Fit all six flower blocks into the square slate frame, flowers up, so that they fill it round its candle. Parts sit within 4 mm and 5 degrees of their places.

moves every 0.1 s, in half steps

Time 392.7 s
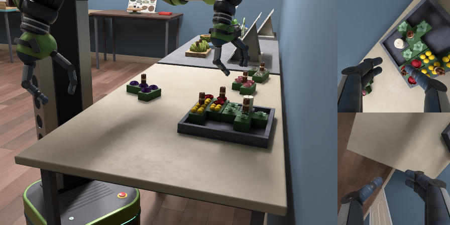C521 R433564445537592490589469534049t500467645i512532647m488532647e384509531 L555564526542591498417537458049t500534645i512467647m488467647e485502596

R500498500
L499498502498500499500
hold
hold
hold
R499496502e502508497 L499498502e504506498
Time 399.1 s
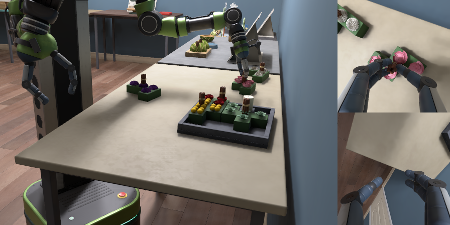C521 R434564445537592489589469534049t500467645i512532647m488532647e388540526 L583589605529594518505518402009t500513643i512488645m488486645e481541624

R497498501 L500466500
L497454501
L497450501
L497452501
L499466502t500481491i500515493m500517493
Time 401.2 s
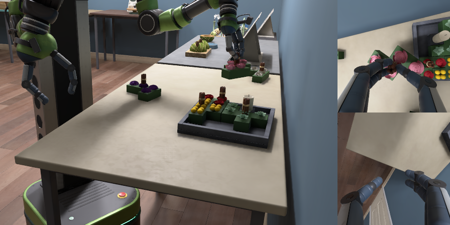C521 R434564445537592489589469534049t500467645i512532647m488532647e388540526 L562561557533594500446518418008t500513643i512489645m488487645e483539611

L431498362499554502500
L432498360501554503500m500523489
L431498362501554503500
L433498363501556503500
L433498363499556502500
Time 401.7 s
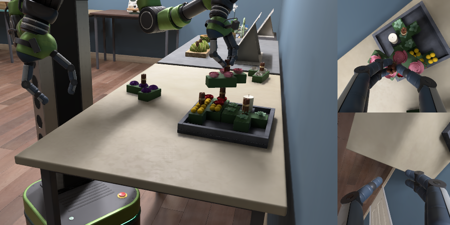C521 R433564445537592489589469534049t500467645i512532647m488532647e388540526 L547561526529595488417518447008t500513643i512489645m488487645e486535598

L433500363500554500500
L437514372500550500500
L444530388500544500500
L458550419500534500500
L474560449500522500500
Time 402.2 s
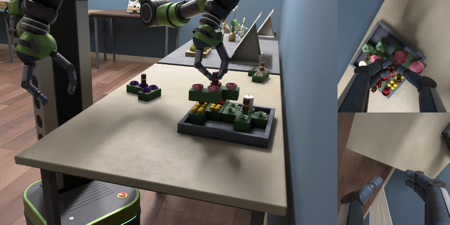C521 R433564445537592489589469534049t500467645i512532647m488532647e388540526 L535566499522595479404518480008t500513643i512489645m488487645e488526582

L486558476
L495546493499504502500
L497530501
L499520502
L499510502498500499500
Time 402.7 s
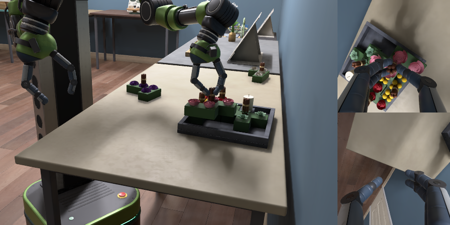C521 R433564445537592489589469534049t500467645i512532647m488532647e388540526 L533576495520595478403517485008t500513643i512489645m488487645e488525580

L501506503
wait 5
L498496503
Lt500477488m500523488
hold
hold
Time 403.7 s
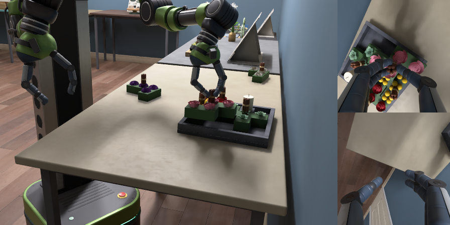C521 R433564445537592489589469534049t500467645i512532647m488532647e388540526 L533577495521595478403518485008t500513643i512489645m488487645e488526581

hold
L500500504504500500500
L500502504506500501500
L499502502506500501500
L499504502
L499504502
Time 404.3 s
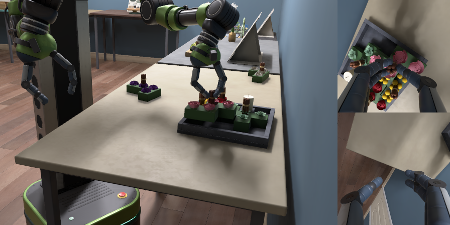C521 R433564445537592489589469534049t500467645i512532647m488532647e388540526 L533578495520596481403518485008t500513643i512489645m488487645e488524579

L499504502
L499506502
L499508502
L498510503
L498510503
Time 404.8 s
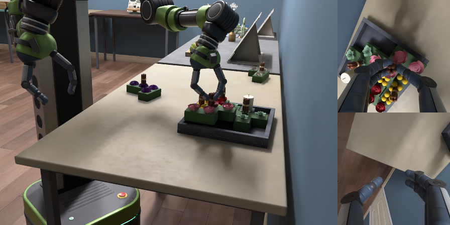C521 R433564445537592489589469534049t500467645i512532647m488532647e388540526 L533580495520596481403518485008t500513643i512489645m488487645e488524579

L500510504
L501510503
L501510503
L499510502
L499510502
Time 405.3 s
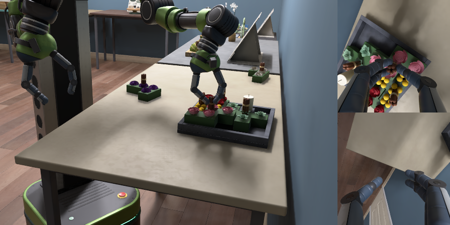C521 R433564445537592489589469534049t500467645i512532647m488532647e388540526 L533583496520596481403518485008t500513643i512489645m488487645e488524579

L499510502
L499508502
L498508503
L498510503
L498510503
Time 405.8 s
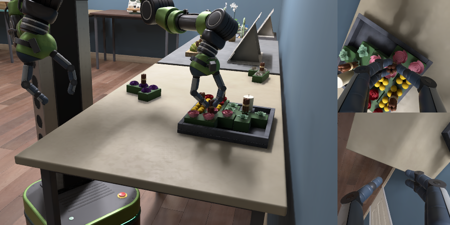C521 R433564445537592489589469534049t500467645i512532647m488532647e388540526 L533586496520596481403518485008t500513643i512489645m488487645e488524579

Lt500477489i500518491m500524487
hold
L499500502
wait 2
L499502502t500488495i500509496m500513494
Lt500501500i500501500m500501500
L499500502t500502500i500499500m500499500
L499494502t500503500i500498500m500498500
L499482502t500503500i500496500m500497500
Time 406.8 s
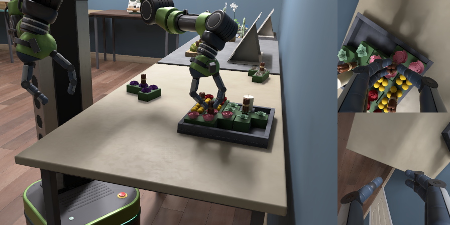C521 R433564445537592489589469534049t500467645i512532647m488532647e388540526 L533586496520596481403518485013t500516643i512487646m488484646e488524579

L499468502t500509501i500489500m500492500
L499450502t500517501i500479500m500482500
L495440509t500515502i500483501m500484501
L481436530499500497500t500510501i500489501m500490501
L461442561496498495500
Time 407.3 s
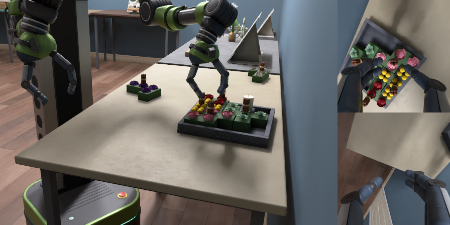C521 R433564445537592489589469534049t500467645i512532647m488532647e388540526 L531575498521596481403518485047t500532645i512468646m488467646e487526580

L441458593492498493500t500502500
L425474616487496490500
L417486627488496489500
L415494631490496490500
L416498629493496492500
